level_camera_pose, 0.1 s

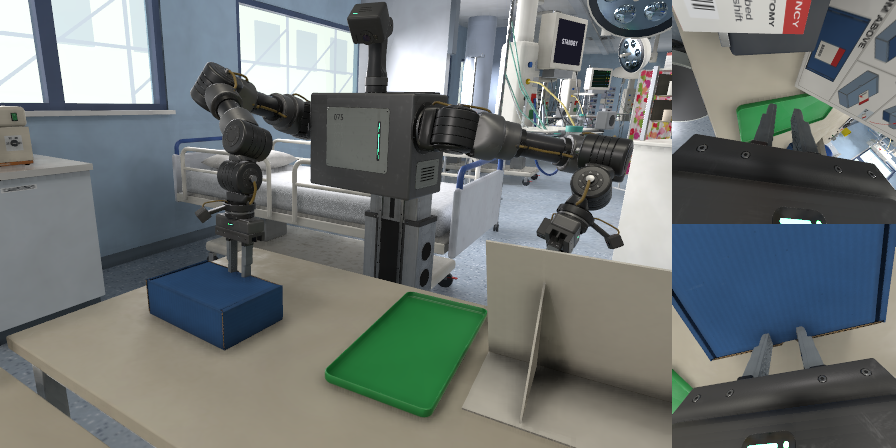R -210 367 938, -3 100 -4, -79 0 61, 35. L 407 329 826, -52 81 -27, -44 -52 -73, 22. Base. Camera 459, 1 27 96, 100 -2 0
R448592485497600496421500561035 L602582456448581473456448427022 B500500500

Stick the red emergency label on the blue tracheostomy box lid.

R447593485497600496421500561035 L614584459448577462469442425022
